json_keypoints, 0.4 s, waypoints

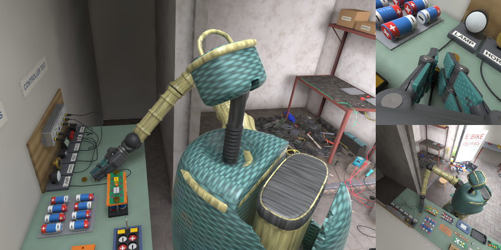R 704 27 37, 21 84 -50, 97 -24 -1, 13. Base. Camera -211 543 896, 52 -69 -50, -78 -62 4
{"arm": {"points": [679.4, -74.4, 96.9, 688.2, 30.5, 37.1, 719.9, 22.6, 36.8]}, "base": [0.0, 0.0, 0.000]}

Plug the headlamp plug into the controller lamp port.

{"arm": {"points": [683.4, -78.3, 93.8, 684.3, 28.6, 34.1, 731.9, 16.7, 33.6]}, "base": [-0.1, 0.0, 0.000]}
